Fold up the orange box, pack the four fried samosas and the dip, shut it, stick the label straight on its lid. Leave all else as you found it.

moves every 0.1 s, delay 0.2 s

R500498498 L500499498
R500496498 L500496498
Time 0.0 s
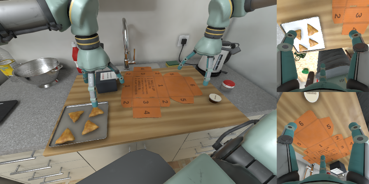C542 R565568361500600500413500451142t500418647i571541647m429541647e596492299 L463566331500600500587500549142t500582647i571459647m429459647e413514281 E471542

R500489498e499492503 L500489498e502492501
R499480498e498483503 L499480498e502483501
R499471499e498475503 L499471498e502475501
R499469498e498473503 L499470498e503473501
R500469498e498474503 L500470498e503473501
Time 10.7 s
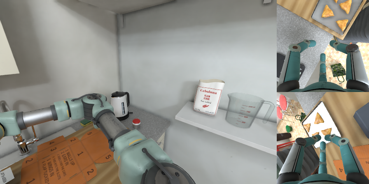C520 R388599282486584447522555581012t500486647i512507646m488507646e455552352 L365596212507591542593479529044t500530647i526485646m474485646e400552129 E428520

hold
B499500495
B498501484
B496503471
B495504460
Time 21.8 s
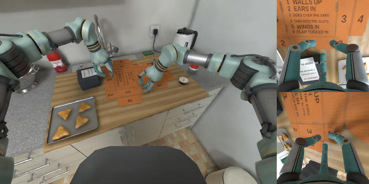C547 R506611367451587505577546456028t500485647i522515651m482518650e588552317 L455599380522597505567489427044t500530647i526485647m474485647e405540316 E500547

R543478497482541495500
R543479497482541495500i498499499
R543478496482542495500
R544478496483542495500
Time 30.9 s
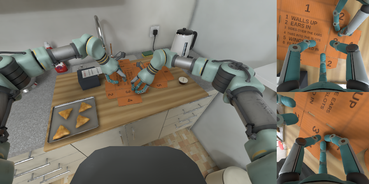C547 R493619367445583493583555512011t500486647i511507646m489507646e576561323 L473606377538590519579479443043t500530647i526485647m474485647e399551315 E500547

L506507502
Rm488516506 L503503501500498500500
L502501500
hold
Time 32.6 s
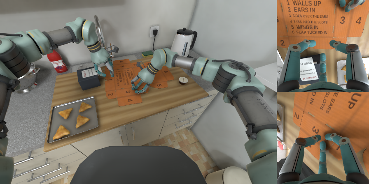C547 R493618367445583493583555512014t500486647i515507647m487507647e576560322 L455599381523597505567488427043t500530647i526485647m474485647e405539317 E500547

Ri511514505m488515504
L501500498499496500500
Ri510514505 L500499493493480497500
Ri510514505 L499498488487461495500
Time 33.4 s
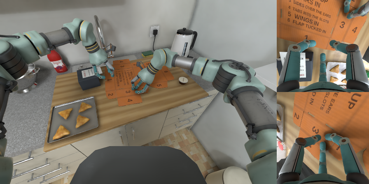C547 R493618367445583493583555512015t500486647i515507647m486508647e576560322 L454599378526597502588477459043t500530647i526485647m474485647e402540316 E500547

Ri507514504 L497500483481442493500
Rm492514505 L497504483481443493500
Ri506514504 L496508487481443492500
L495514491481445492500
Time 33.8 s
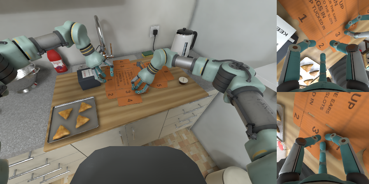C547 R493618367445583493583555512015t500486647i515507648m486508647e576560322 L453598371534594500588468534043t500530647i526485647m474485647e394543312 E500547

Ri505513503m493513504 L493524498485457494500
Ri504513503 L491534503490473497500
L490538505495487499500
Ri503513503m494513504 L492535505
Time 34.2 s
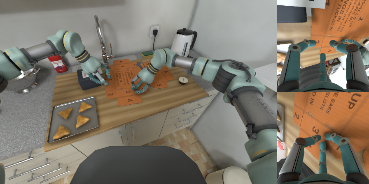C547 R494618367445583493583555512015t500486647i515507648m486508647e576560323 L452603368541591505544476587043t500530647i526485647m474485647e387550307 E500547

L497525503500499500500
Ri502513503 L502516502
L506507502
Ri501513502m495512504 L508503502
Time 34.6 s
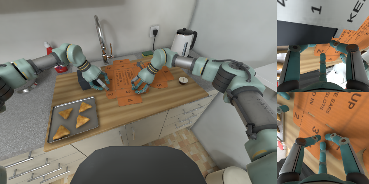C547 R494618367445583493583555512015t500486647i515507648m486508647e576560322 L448616370542591505533479592043t500530647i526485647m474485647e387557307 E500547

L510502501
Ri500513502 L511502501
Ri499513502m496512504 L509501501
L507501501i502499502
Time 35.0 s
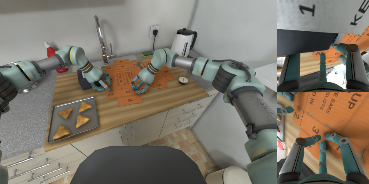C547 R494618368445584493583555512015t500486647i515507647m486508647e576560323 L450617371542591506533479592042t500530647i525485646m474485647e388558308 E500547

Ri498513502 Li503500502
hold
Ri497512501m496511503
Ri496512501m497511503
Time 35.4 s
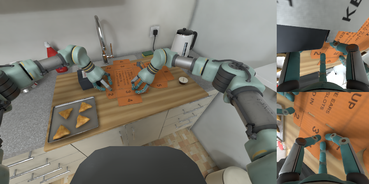C547 R494618368445584493583555512015t500486647i515507648m487508647e576560323 L452617371541591506533479592043t500530647i525484646m474485647e389558309 E500547

hold
L503502499
Ri496512500 L499501498500500502500
Ri496512500m498511503 L495500497499500506500i502502502
Ri496512500 L494501497498500511500i503501502
Rm498511503 L495502498498501514500
L498504499498500513500i504498501
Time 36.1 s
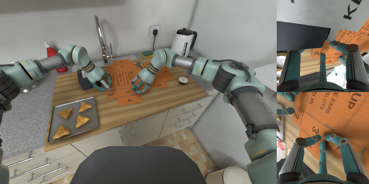C547 R494618367445584493583555512013t500486647i512508647m487507647e576560323 L451617371538592505534480592042t500530647i524487646m474485647e389557309 E500547

Ri498510502m498511503 L501504500499500510500
Ri499510502m499512503 L504503500i506496502
L507502501i507495502
R501510497m499512502 L509502501i507495502
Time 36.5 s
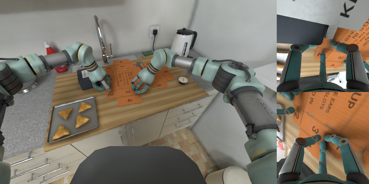C547 R493618367445583493583555512012t500486647i511508646m487507647e576560323 L449618370524597503536488592040t500530647i523488646m474485647e393553312 E500547

Ri500509502 L510502501
L509503501
Rm500512502
Ri501508502 Li500500501
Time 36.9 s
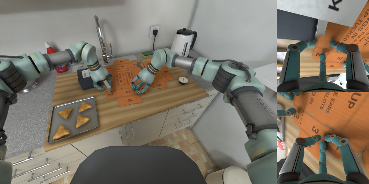C547 R494618368446584493583555512013t500486647i511508646m487507647e576560323 L452618371521598504537489592045t500530647i529484647m474485647e396552314 E500547

Li498501501
Rm501512502 Li497502501
Ri502508503 Li496503501
Ri502507503 Li495503501
Rm501512502 Li495503500
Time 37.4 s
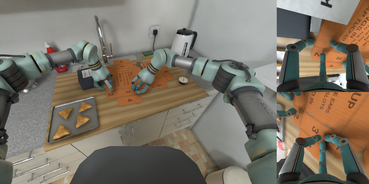C547 R494618368446584493583555512013t500486647i511508646m487507647e576560323 L452618371521598504537489592047t500530647i531482647m474485647e397552315 E500547

L503502499500500496500i496503500
Ri503507503 L503501499500500493500
Rm502512502 L503500499501500493500
L504500499501501494500
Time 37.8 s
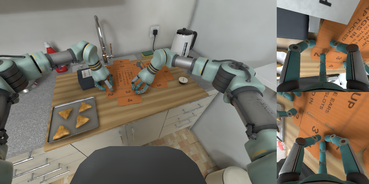C547 R494618367446584493583555512012t500486647i511508646m487507647e576560323 L453618371522597504536488592043t500530647i526485647m474485647e397552314 E500547

Ri504507504
Rm501512502
Ri504506504 Li496502500
L504502500
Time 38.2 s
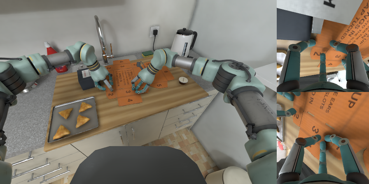C547 R494618367446584493583555511012t500486647i511508646m488507647e576560323 L453617371527596504536485592044t500530647i528484647m474485647e395554313 E500547

Li496502499
Ri505508503 Li495502499
Li495503499
Ri506508503m497511503 L503501500500500498500
Rm496511504 L498500499500500494500
Ri506508503m495511504 L493499497501500489500i495503499
L489499497502500486500i495503499
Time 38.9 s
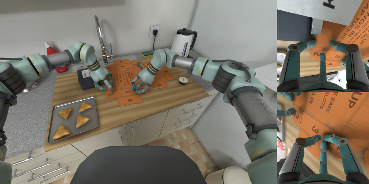C547 R494619367446584493583555511010t500486647i511506646m491508646e576560323 L453618371528596504536486592044t500530647i527484647m474485647e395554313 E500547

Ri507509504m494511505 L490499497502500486500
Rm493511505 L496499499501500489500i500499500
Ri507510504m492511505 L504499500501500493500i503498501
L508500501
